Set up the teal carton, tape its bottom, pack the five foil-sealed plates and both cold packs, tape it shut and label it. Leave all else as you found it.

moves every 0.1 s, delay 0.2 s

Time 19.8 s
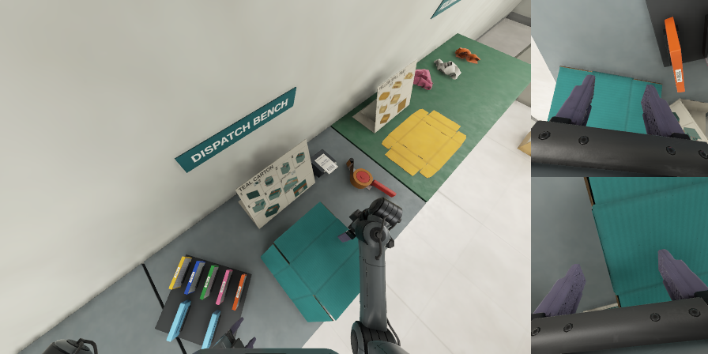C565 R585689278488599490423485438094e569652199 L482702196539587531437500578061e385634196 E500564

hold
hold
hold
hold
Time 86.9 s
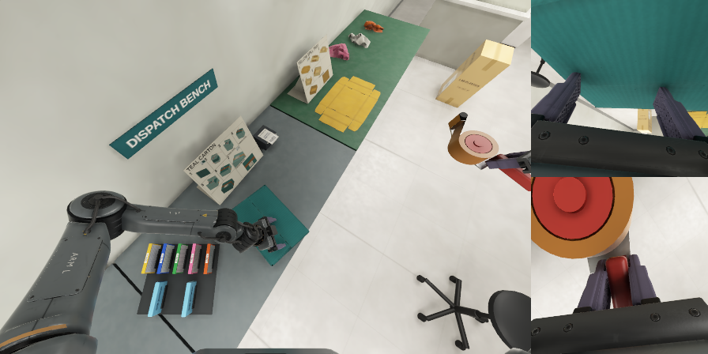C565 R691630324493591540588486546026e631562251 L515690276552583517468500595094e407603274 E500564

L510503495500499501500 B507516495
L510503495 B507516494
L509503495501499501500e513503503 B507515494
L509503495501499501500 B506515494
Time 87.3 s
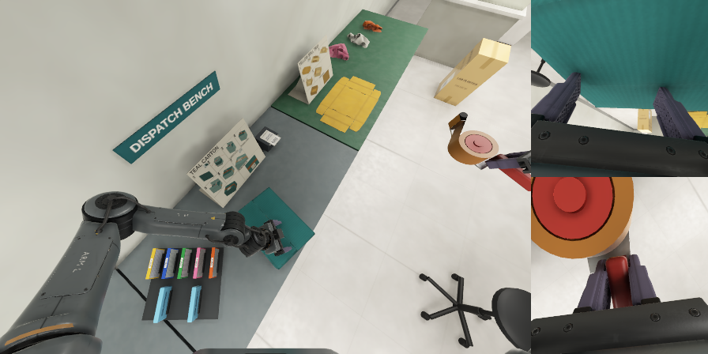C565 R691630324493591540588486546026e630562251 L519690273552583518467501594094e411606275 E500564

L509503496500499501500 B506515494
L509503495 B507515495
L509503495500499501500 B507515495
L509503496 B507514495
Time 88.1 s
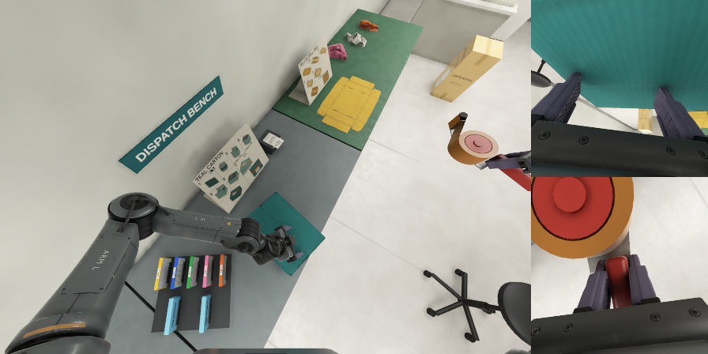C565 R691630324493591540588486546026e630562251 L529689268552583520463501593094e421610275 E500564

L508503496501499501500e512502501 B506513495
L508503497 B506512495
L508503497 B506512496
L507503497500499501500 B505512496
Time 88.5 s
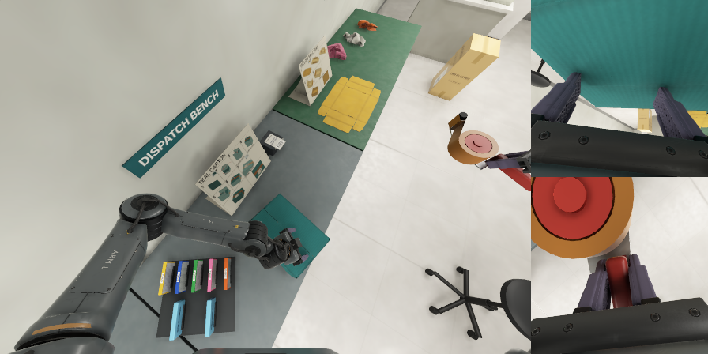C565 R691630324493591540588486546026e630562251 L534690266551583521462500592094e426611275 E500564

L507503497 B505512496
L507503497 B505512496
L506503498500500501500 B505511496
L506503498 B504510496
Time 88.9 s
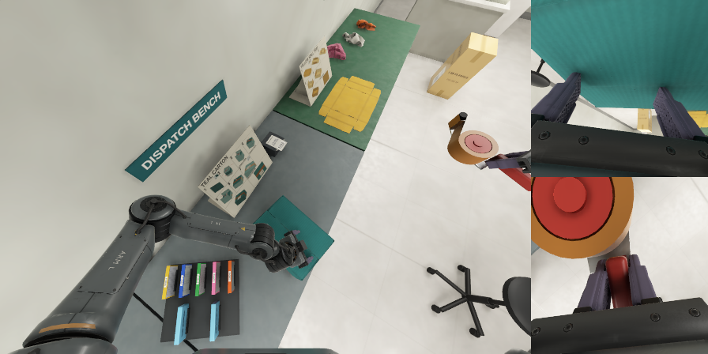C565 R691630324493591540588486546026e630562251 L538689264551583521461500592094e430613275 E500564

L506503498500499501500 B504510496
L505503498 B504509496
L505503498 B504509497
L505504498e509500500 B504509497
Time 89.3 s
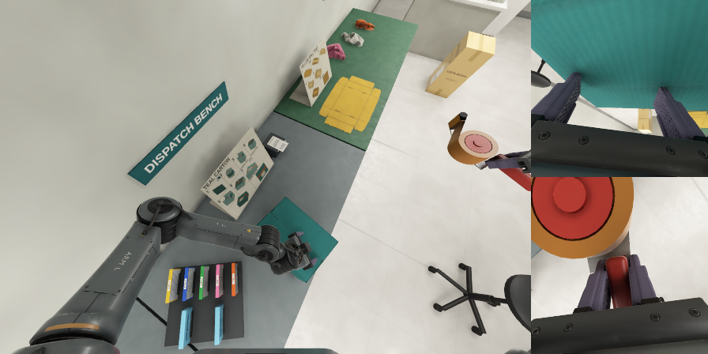C565 R691630324493591540588486546026e630562251 L541689263551583522460501592094e433615274 E500564

L504503498501500501500 B504508497
L503503499 B503507497
L503504499500499501500 B503507497
L503504499 B503506498
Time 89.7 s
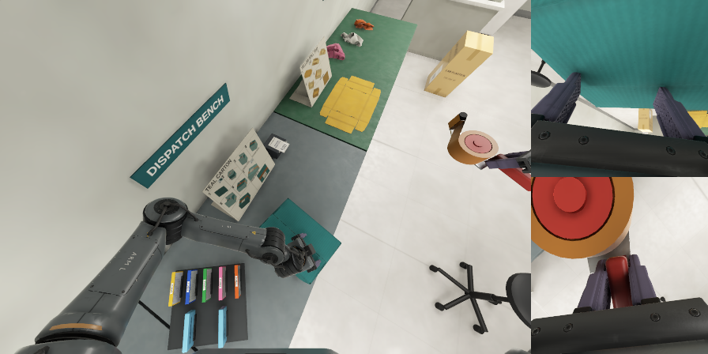C565 R691630324493591540588486546026e630562251 L544689261551583522459500591094e437615274 E500564

L503503499 B503505498
L502503500 B502505498
L502503500 B502505498
L501503500 B502504499
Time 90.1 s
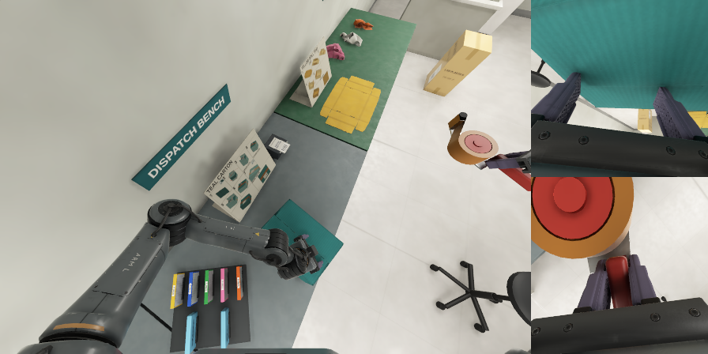C565 R691630324493591540588486546026e630562251 L547690260551583523458501591094e439616273 E500564

L500503500 B501503499
L500503501 B501503499
L500503501 B501503499
hold
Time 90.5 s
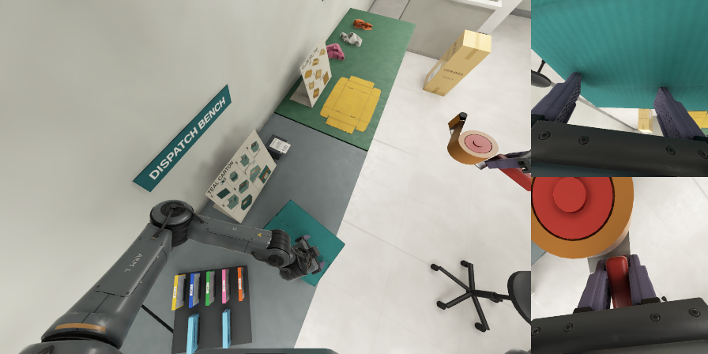C565 R691630324493591540588486546026e630562251 L548689260551583523458501591094e440617273 E500564

L499504501
hold
L499503501500500501500
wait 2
R483505498499502502500 L500500500500500500500
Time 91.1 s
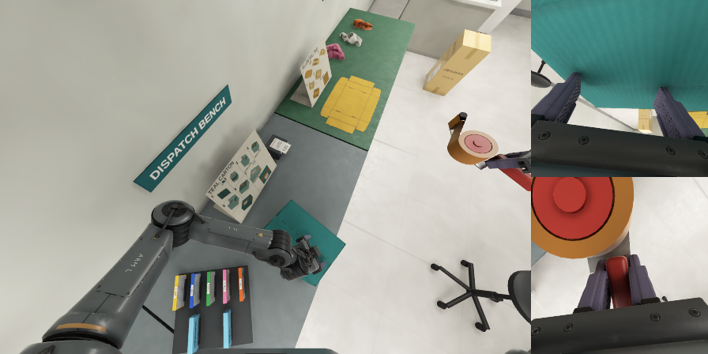C565 R691630324493591540588486546026e630562251 L548690260550583523458501591094e440617273 E500564

R464510497497504502500
R454508497497504502500
R448508496497505503500
R443511496496505504500
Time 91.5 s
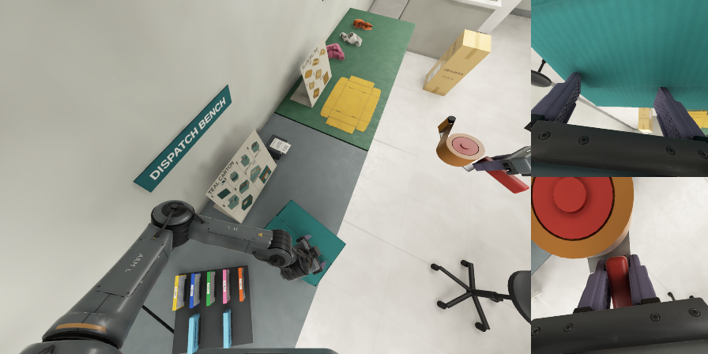C565 R676635323494593536591490541026e637560239 L548689260551583523458501591094e440617273 E500564

R440513496495505504500
R440513495494506504500
R440513494493506504500
R440512494493505505500
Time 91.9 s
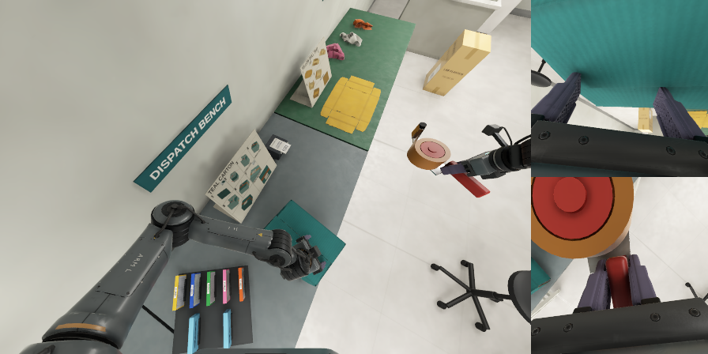C565 R649641321494596528595497532026e641562230 L548689260551583523458501591094e440617273 E500564

R440512495492506505500
R440511494491506505500e490496520
R440510494490506505500 Le500500500
R441508494490507505500e486499527
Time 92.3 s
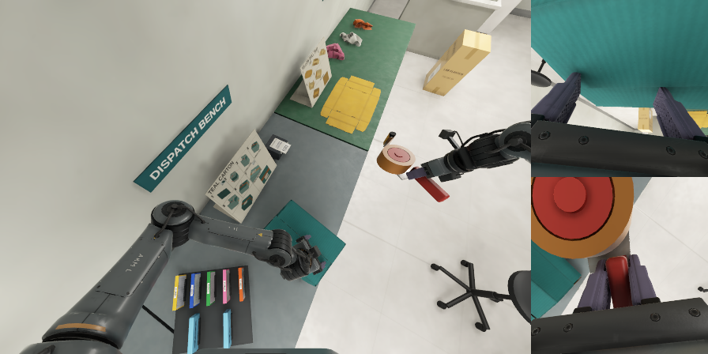C565 R622646319490598515597507523026e639561236 L548688260551583523458501591094e440617273 E500564

R439509495489507505500e483501530
R440510493488507505500e479503532
R440505494487507505500e477501533
R439505494486508505500e472497535
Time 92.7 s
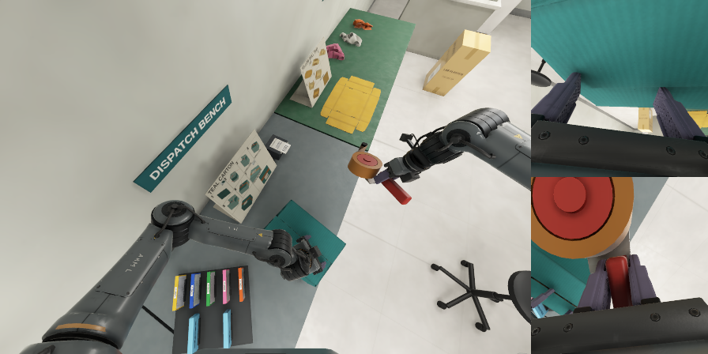C565 R599650316485599499598515512026e631561250 L548688260551583523458501591094e440617273 E500564

R438505496486508505500e467495536
R439504495485508505500e462499535
R439503496484509505500e459500534 Le500501500
R439503497483509504500e457503532
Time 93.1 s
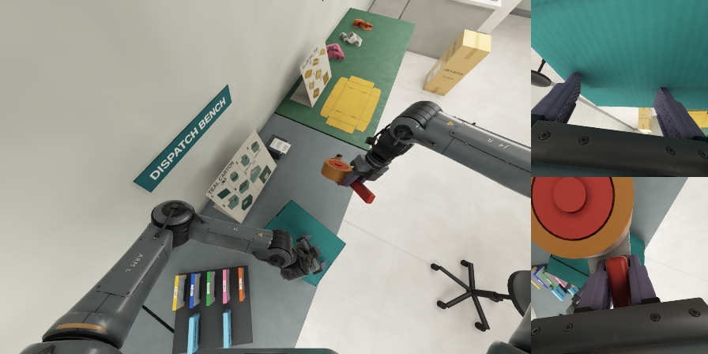C565 R571654314477595478597523495026e617562266 L548690260551583523458501591094e440617273 E500564

R439501498483509504500e453506529
R438499500483510504500e449510527 Le500501500
R439501500482511503500e444512523
R439499501481511503500e439514520 Le500504501
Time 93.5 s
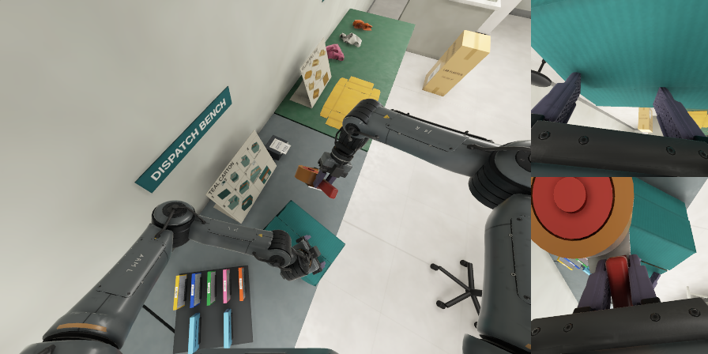C565 R543656313467584457594524474026e595564280 L548690260551583523458501591094e440617272 E500564

R437496504481511503500e436514515
R439500501480512502500e435521509
R438500500479513502500e437526502
R442508493478513502500e448535496
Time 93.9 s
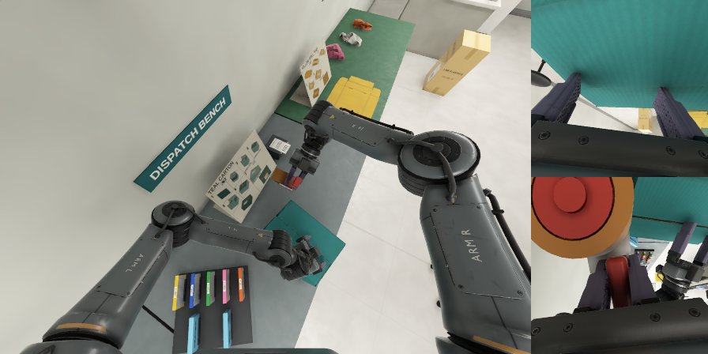C565 R512655314453564438585513449026e566571287 L548689260551583523458501591094e440617273 E500564

R451519479477514502500
R468524470479514501500 L499504501
R494516473489508501500e518523497 L499508501
R514504481498503502500e539507502 L499511501
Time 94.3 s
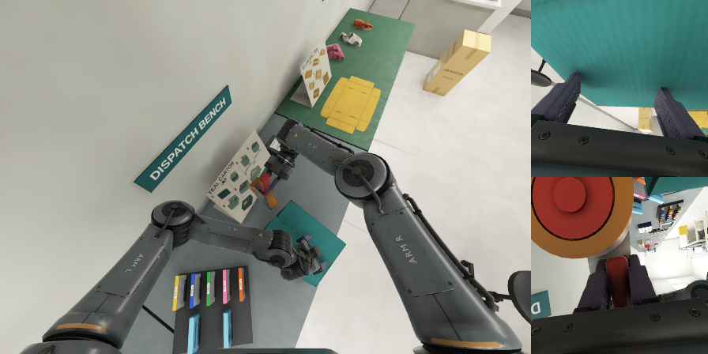C565 R494661306441543432575497434026e550588285 L548689260551583523458501591094e440617273 E500564

R522497485502500502500e549502501
R519497486502499502500e545502498
R512498491e525500498
R506499494e505498500
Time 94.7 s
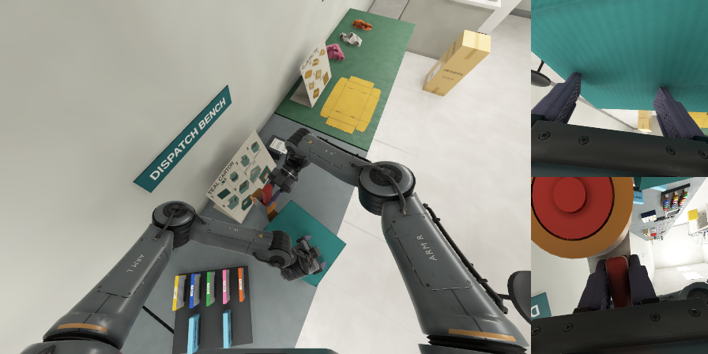C565 R501662299437541434573502432026e569590284 L549690260551583523458501591094e441617272 E500564

Re497497501
L496506502
hold
R503496497
R503485497e509489502
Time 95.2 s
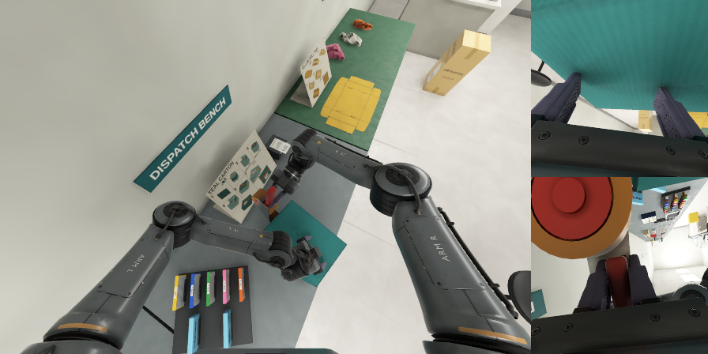C565 R501662298437541434573502432026e571590284 L549690260551583523458501591094e441618272 E500564

R503474497e518482502
R503471497e518480501
R503472497e514481501
R502474498e509483501
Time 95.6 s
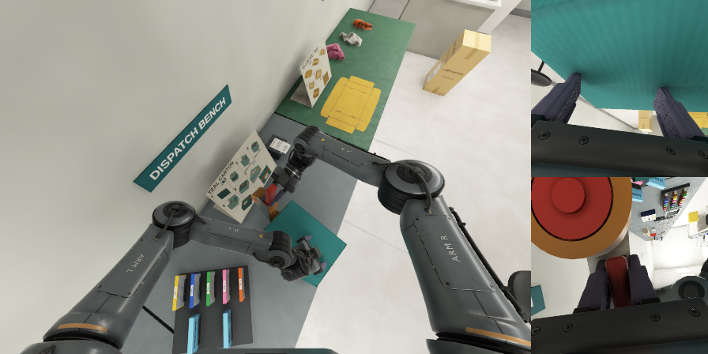C565 R501654298437541434573502432026e578585284 L549690260551583523458501591094e441617272 E500564

R502478498497500498500e508486502
R504484496499500500500
R506488495
R505496495501500501500
